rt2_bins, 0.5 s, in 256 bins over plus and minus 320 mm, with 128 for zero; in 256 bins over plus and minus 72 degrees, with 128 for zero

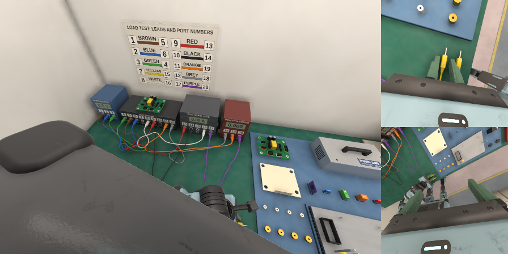R 377 -210 494, 0 0 -100, 0 -100 0, 110. L 281 -61 16, 16 -47 -87, -95 -30 -2, 24. Base. Head 28 47. Camera 118 37 616, 60 31 -73, 46 -89 0

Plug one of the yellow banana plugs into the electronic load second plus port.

0 128 128 128 128 128 128 0 128 128 128 128 128 128 230 128 128 128 128 128
